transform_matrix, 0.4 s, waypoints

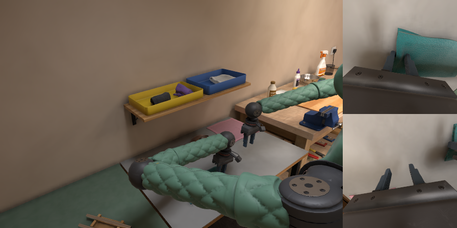R 619 -280 113, 0 7 -100, 0 100 7, 48. L 616 -53 16, 1 15 -99, 5 99 15, 27. Camera -49 678 856, 75 -50 -43, -57 -82 -6
right matrix: -1.000 0.000 0.004 0.619 0.000 0.997 0.072 -0.280 -0.004 0.072 -0.997 0.113; gripper: 0.048
left matrix: -0.999 0.048 0.010 0.616 0.049 0.987 0.151 -0.053 -0.003 0.151 -0.988 0.016; gripper: 0.027

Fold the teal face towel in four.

right matrix: -1.000 -0.001 0.004 0.619 0.000 0.997 0.073 -0.280 -0.004 0.073 -0.997 0.113
left matrix: -0.999 0.047 0.015 0.616 0.049 0.984 0.173 -0.048 -0.006 0.173 -0.985 0.015; gripper: 0.017
